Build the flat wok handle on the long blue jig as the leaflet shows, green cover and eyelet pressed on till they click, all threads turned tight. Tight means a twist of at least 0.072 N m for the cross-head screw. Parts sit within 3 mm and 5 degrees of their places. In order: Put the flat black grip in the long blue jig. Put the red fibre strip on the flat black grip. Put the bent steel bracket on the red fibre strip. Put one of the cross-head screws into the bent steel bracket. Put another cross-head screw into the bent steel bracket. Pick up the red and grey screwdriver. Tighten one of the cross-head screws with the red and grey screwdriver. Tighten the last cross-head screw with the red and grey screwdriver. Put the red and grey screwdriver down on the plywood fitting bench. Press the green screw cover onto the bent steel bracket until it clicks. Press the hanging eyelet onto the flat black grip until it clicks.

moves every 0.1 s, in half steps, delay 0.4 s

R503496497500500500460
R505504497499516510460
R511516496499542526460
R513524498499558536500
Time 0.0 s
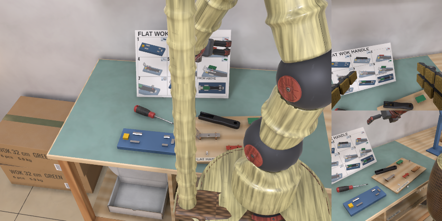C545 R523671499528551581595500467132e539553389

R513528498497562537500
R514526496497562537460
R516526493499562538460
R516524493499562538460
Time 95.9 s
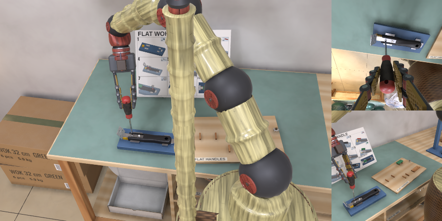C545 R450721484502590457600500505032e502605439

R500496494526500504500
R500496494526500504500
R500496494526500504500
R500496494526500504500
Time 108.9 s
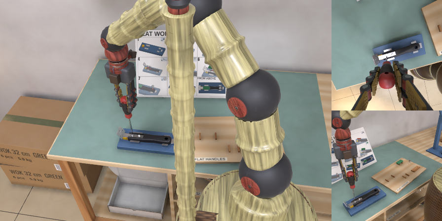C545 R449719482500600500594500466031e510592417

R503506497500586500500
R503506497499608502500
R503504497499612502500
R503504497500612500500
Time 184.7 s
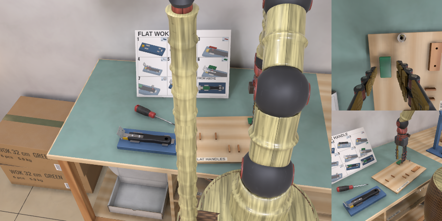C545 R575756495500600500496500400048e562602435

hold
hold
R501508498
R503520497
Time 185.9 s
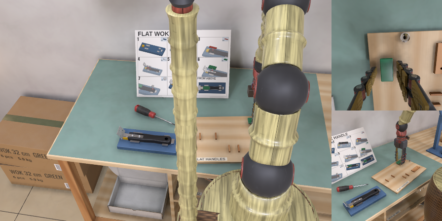C545 R575761496500600500496500400048e563605438

R501496496
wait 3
R501498498500502500460
R501498498500502500460
R501496498502500501460
hold
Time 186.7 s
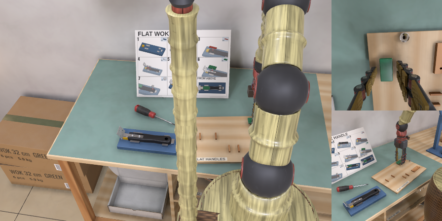C545 R575761496500600500496500400048e563605438

hold
R500498497500500500460
R500498497500500500461
hold
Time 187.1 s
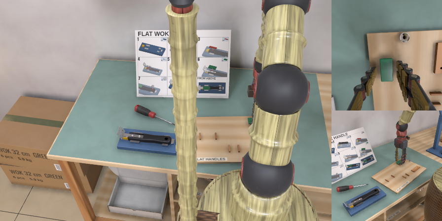C545 R575761496499600501496501400046e563605438

hold
hold
hold
hold
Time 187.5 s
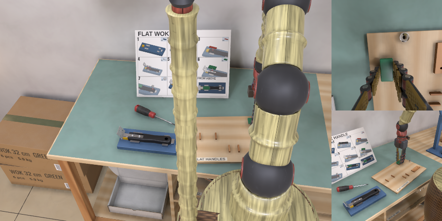C545 R575761496499600501496501400031e563605438

R500466497
R491438498
R461438496500502500500
R428460489
R401476487498502499500
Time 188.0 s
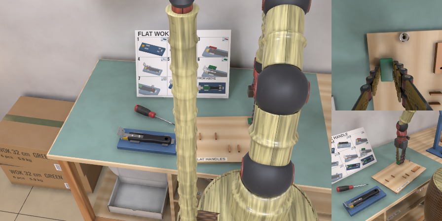C545 R575761495499600500496500400030e563603437

R390480488499504502500
R385484487500504503500
R385484487500504503500
R385486484500504503500
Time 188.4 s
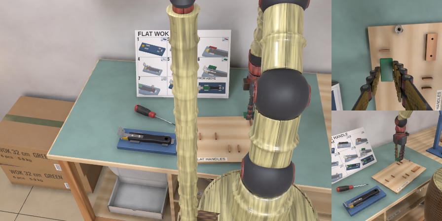C545 R567751494500600501495501400030e557598431

R385486484500504503500
R385488484500504503500
R385492487499504504500
R385494487499504504500
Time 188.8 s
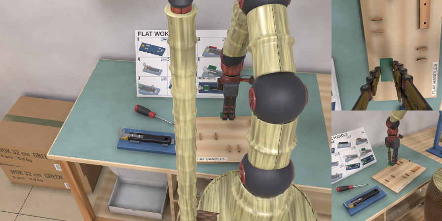C545 R539747491501600501491501400030e543595426

R387496485500504503500
R384496486500504503500
R384500486500504503500
R384502486500504503500
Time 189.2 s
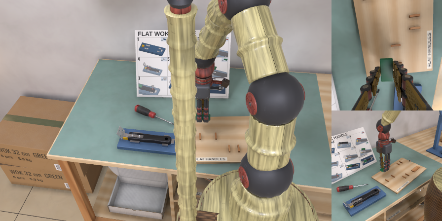C545 R514746488501600500488501401030e532595425

R385504484497504503500
R384504486499504504500
R385506487500504503500
R390506488500504503500
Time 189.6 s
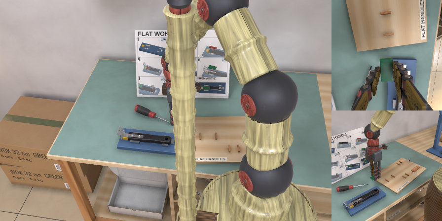C545 R489746485501600501485501401030e520598424

R400512489500504503500
R434526491
R470538495
R493526499
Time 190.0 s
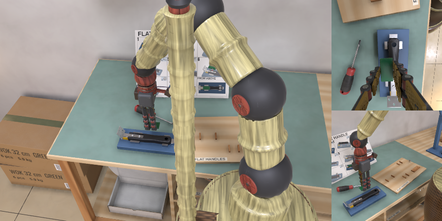C545 R467747483501600500482500402030e510601425

hold
R501496498
hold
hold
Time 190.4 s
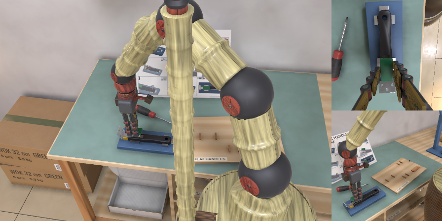C545 R452754481500600500481500402030e500608428

R504506498
R508512496
hold
hold
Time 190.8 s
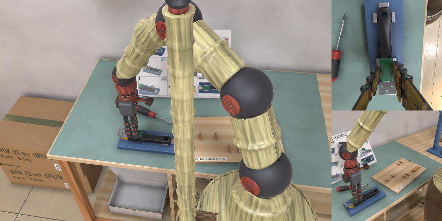C545 R452754481499600500481500402030e501608428

R501496498
hold
R501498498498500499500
R501498498
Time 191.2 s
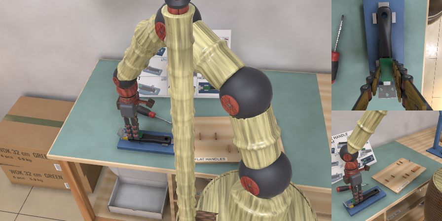C545 R452757481499600500481500402030e500609428

R501502498
R503504497
R503504497
R503508497
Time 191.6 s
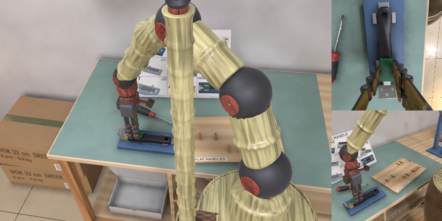C545 R452757481500600500481500402030e500609429

R503514497
R503518497
R503524497
hold
